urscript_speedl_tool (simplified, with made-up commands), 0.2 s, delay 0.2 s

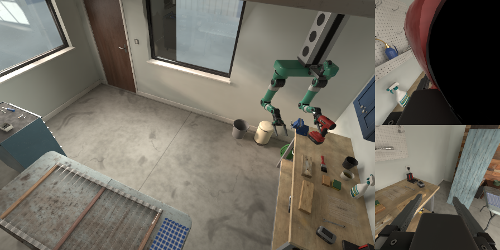R 890 1249 1165, 4 31 -95, -100 0 -4, 80. L 1231 1188 1150, -9 20 -98, -99 11 12, 36. Base. Camera 2569, 2 70 71, 100 -3 0

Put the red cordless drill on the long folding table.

right: speedl(in_tool([0.000, 0.000, 0.000, 0.00, 0.00, 0.00]), a=5)
right: rq_move(0)
left: speedl(in_tool([0.000, 0.000, 0.000, 0.00, 0.00, 0.00]), a=5)
left: rq_move(255)
set_base([0.051, -0.274, -0.15])
